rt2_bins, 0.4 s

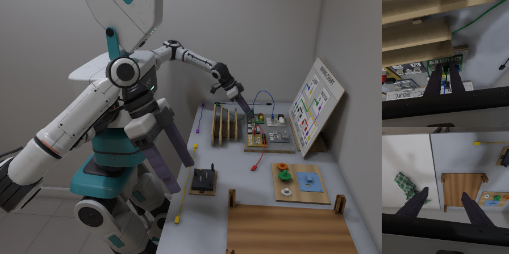R 343 -395 277, 43 -6 -90, 13 99 0, 89. L 494 415 45, 56 2 -83, -4 100 0, 19. Base. Camera 489 -945 699, -18 86 -47, 98 18 -5

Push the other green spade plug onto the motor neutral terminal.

0 128 128 128 128 128 128 78 116 128 140 128 128 128 217 128 128 128
